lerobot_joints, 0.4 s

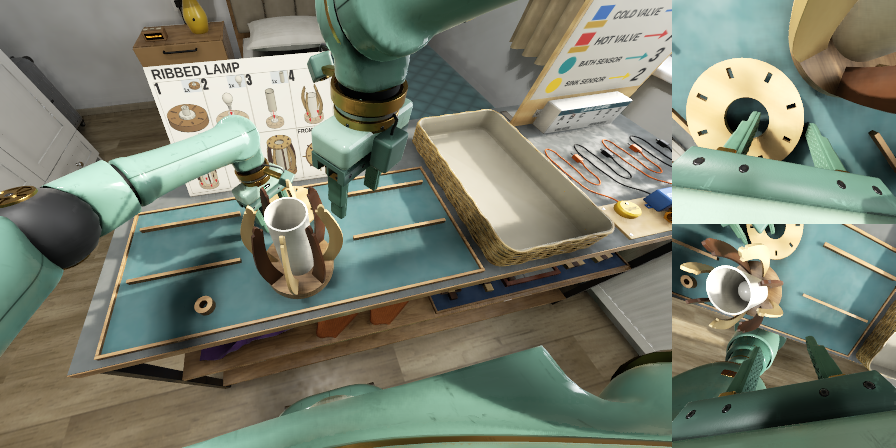R joints 137 30 -112 122 141 -86 73, 386 -97 259, 1 1 -100, 56 -83 0, 60. L joints 84 9 -92 55 121 -94 -68, 555 41 23, -18 -14 -97, -62 79 0, 64. Torso joints 279. Base. Camera 161 -17 523, 56 -13 -82, -23 -97 0
{"right_j1.pos": 136.6, "right_j2.pos": 29.6, "right_j3.pos": -111.7, "right_j4.pos": 121.5, "right_j5.pos": 141.1, "right_j6.pos": -85.9, "right_j7.pos": 73.0, "right_grip.pos": 54, "left_j1.pos": 84.4, "left_j2.pos": 8.7, "left_j3.pos": -92.1, "left_j4.pos": 55.3, "left_j5.pos": 121.4, "left_j6.pos": -94.4, "left_j7.pos": -68.1, "left_grip.pos": 59, "t1.pos": 278.7, "forward.pos": 0.0, "left.pos": 0.0, "turn_left.pos": 0.0}

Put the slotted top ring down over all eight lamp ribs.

{"right_j1.pos": 140.5, "right_j2.pos": 44.9, "right_j3.pos": -115.0, "right_j4.pos": 121.9, "right_j5.pos": 145.0, "right_j6.pos": -96.3, "right_j7.pos": 63.9, "right_grip.pos": 54, "left_j1.pos": 84.3, "left_j2.pos": 8.8, "left_j3.pos": -92.1, "left_j4.pos": 55.5, "left_j5.pos": 121.0, "left_j6.pos": -94.0, "left_j7.pos": -68.1, "left_grip.pos": 33, "t1.pos": 278.8, "forward.pos": 0.0, "left.pos": 0.0, "turn_left.pos": 0.0}
